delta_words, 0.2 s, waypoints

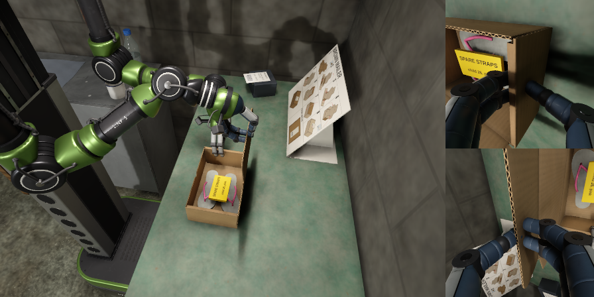R 63 495 492, 54 84 2, -84 53 16, 0, tips 0 -6 144, 12 12 146, -12 10 146. L -13 731 634, 2 83 -55, 23 54 81, 6, tips 0 15 142, 12 -8 145, -12 -8 145. Base. Camera 804, 0 75 66, 100 0 0

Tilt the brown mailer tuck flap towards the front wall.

R left 11 down 2 away 2 tipnear 1 tipright 4t500530480i500473486m500475487 L down 2 tipaway 0 close 6t500475486i500524487m500524487 B500500500
